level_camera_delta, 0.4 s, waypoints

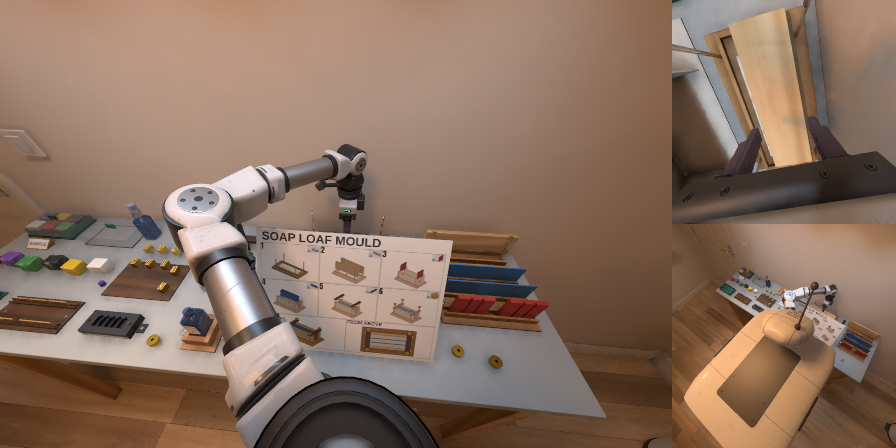R 36 507 534, 0 100 -1, 10 1 100, 65. Base. Camera 1485, 0 68 73, 100 0 0

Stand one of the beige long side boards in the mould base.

R489525494500500500534 B500500500
